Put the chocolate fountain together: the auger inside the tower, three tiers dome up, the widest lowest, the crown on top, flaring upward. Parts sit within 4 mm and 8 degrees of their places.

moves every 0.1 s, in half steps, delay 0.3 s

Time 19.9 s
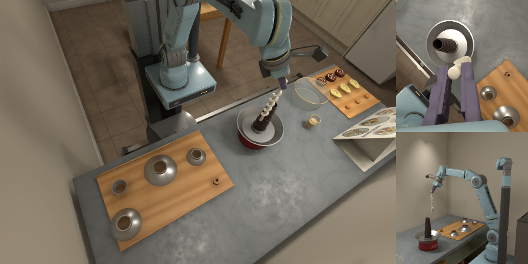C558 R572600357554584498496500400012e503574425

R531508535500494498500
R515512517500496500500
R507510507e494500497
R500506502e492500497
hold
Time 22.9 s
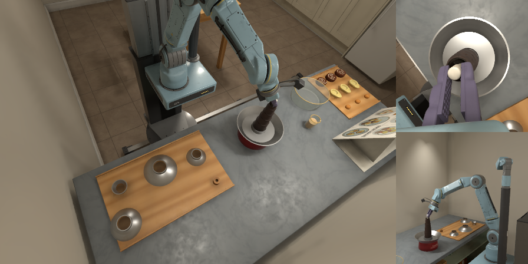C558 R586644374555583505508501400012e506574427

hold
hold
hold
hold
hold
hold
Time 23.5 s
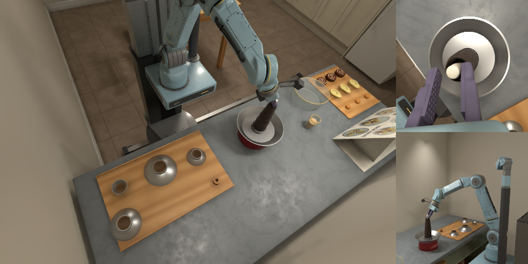C558 R586645374555583505508501400027e506574427

hold
hold
R493490495
R485478491500502500540
R472466487500502500540
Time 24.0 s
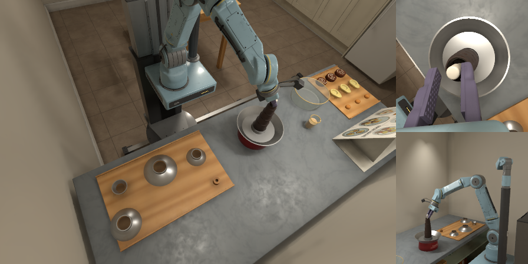C558 R586645374555583505508501400027e506574427

R458464485500504498540
R439488478499508496533
R424518467497514493500
R415534460497518491500
R406540456497522491500
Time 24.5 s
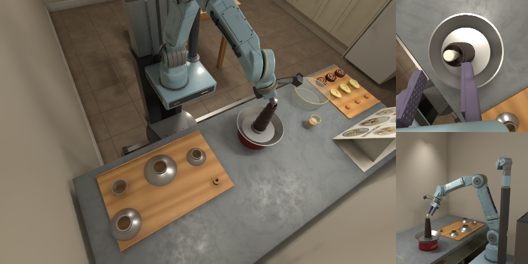C558 R580638371556583504506501400052e503573429

R404540456495522491500
R404542456496522489500
R406542456498520489500
R404542456497520491500
R406540456495520491500e464508474
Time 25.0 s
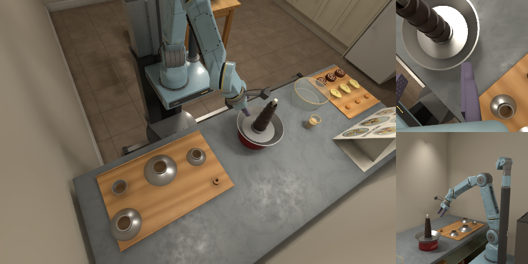C558 R557646360562578491489498401072e494571431

R406542456495522491500e461510469
R404542456497522491500
R408540456497520491500
R404542456496522489500
R402544455496522489500
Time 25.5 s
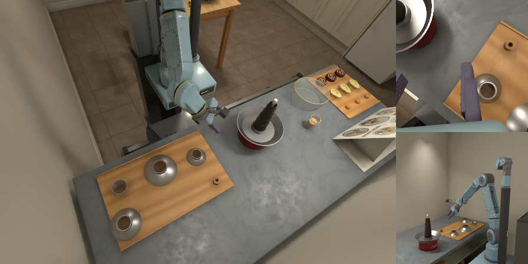C558 R531658348566572476470497405072e485573424

R406542456497520491500
R404540456497522491500
R404540456495522491500
R402542455495520491500
R410546457497518491500
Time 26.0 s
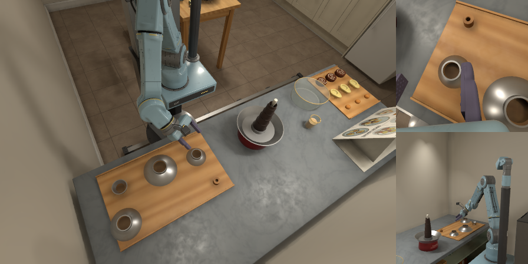C558 R506669336566565462452498413072e474579413

R415552462497516493500e442546460
R434548473499510496500
R454540482
R477526490
R489514494
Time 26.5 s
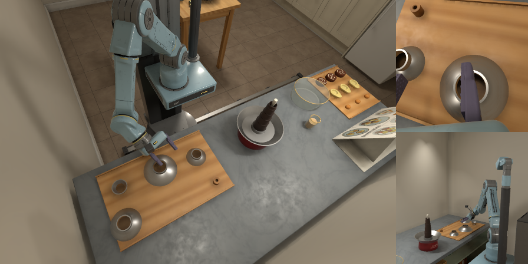C558 R481681324563558449437500422072e460589401

hold
R500502500
R500500500
hold
hold
